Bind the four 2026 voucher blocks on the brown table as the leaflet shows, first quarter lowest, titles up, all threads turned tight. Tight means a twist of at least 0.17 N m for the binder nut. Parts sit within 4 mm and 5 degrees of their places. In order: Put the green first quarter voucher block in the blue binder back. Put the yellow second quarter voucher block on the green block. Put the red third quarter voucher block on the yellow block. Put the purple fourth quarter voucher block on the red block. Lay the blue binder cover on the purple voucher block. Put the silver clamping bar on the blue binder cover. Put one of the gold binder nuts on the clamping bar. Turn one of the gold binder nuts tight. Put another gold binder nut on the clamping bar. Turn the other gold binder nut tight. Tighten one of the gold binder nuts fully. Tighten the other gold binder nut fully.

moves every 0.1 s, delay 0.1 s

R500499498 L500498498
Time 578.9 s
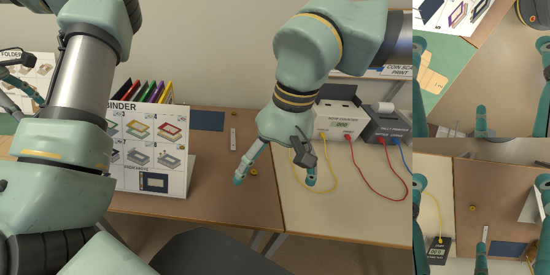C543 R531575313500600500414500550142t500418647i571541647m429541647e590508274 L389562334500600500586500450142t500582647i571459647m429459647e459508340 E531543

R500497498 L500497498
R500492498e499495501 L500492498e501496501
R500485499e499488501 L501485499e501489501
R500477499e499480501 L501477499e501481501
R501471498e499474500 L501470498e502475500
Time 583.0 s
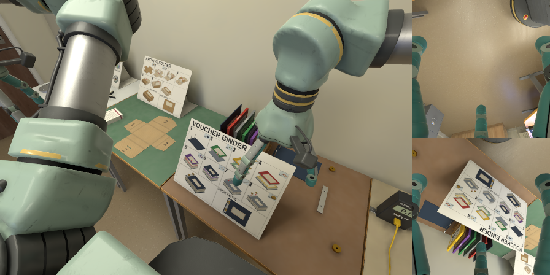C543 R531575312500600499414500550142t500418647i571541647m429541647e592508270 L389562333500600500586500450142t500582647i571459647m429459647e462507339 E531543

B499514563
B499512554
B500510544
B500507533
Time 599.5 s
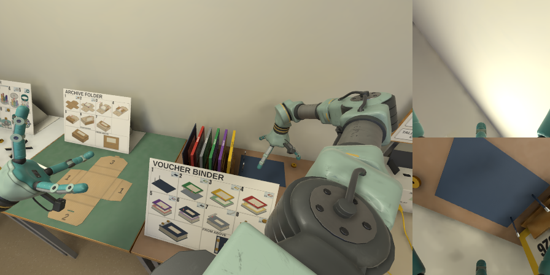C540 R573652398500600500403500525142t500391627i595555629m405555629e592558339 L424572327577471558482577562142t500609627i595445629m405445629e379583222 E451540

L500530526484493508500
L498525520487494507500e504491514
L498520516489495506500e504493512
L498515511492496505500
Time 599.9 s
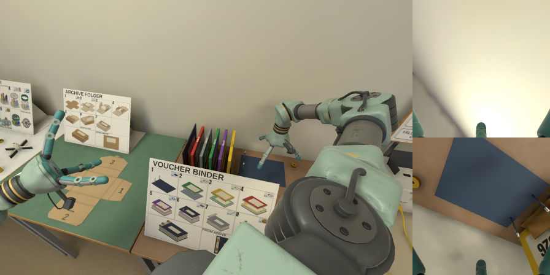C541 R573652398500600500403500525142t500391627i595555629m405555629e592558339 L425584337574491567471585544142t500609627i595445629m405445629e380578228 E451540

L498509507494497504500
L499505503
hold
L500500499500499500500
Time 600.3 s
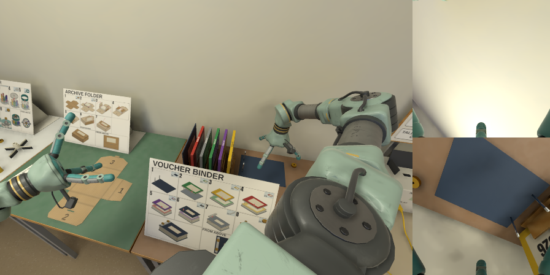C541 R573652398500600500403500525142t500391627i595555629m405555629e592558339 L424589341572500570465587536142t500609627i595445629m405445629e381577230 E451540

hold
hold
L501498498500500500500
R500497498t500503502i498499501m502499501
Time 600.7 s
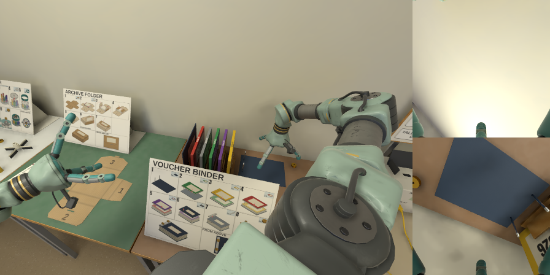C540 R573652398500600500403500525142t500391627i595555629m405555629e592558339 L424589341571500570465587536142t500609627i595445629m405445629e381577230 E451540

R494489499500497500500t500511509i490494507m510494507
R486478500500493500500t500512510i489494508m511494508
R473463502500487500500t500512510i489494508m511494508
R463452503500482500500t500511508i490494507m510495507
R452446504500477500500t500511508i488493509m512493509
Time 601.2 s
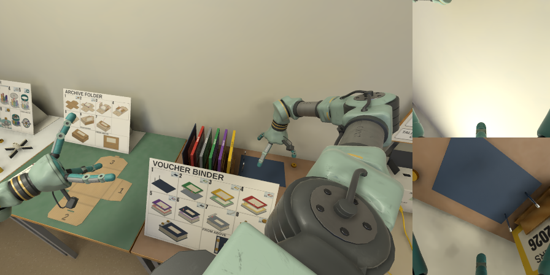C541 R569647399500600500402500519142t500403637i585549636m415549636e593557339 L424589341571500570465587535142t500609627i595445629m405445629e381577230 E451540

R444446505500473500500t500511507i490494508m510494508
R437450506500470500500t500510505i491495506m510494506
R431457507500467500500t500509502i489494503m511493503
R427468508500465500500t500507501i488493501m511493501
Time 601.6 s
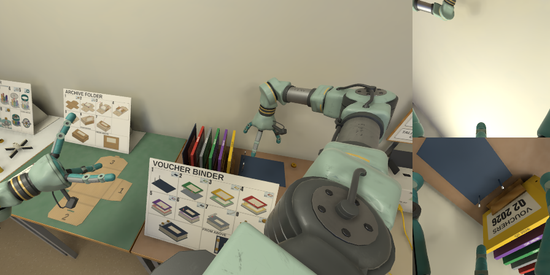C540 R552630401500600500400500490142t500416646i574543645m427543645e589555342 L424589341571500570465587536142t500609627i595445629m405445629e381577230 E451540

R423480508500463500500t500505500i490494500m511494500
R423495508500463500500t500503500i490494500m510494500
R426507507500464500500t500506500i490494500m510494500e441495531 Le501500503
R438517505500470500500t500510500i489494500m510494500
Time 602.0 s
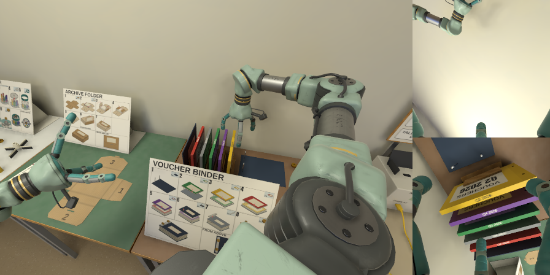C541 R528623404500600500413500451126t500424647i560535647m441534647e576553352 L424589341571500570465587535142t500609627i595445629m405445629e381577230 E451540

R452520504501476500500t500510500i490494500m510494500
R470516502501485500500t500509500i490494500m510494500
R485509500t500508500i490494500m511494500
Rt500509500i490494500m511494500
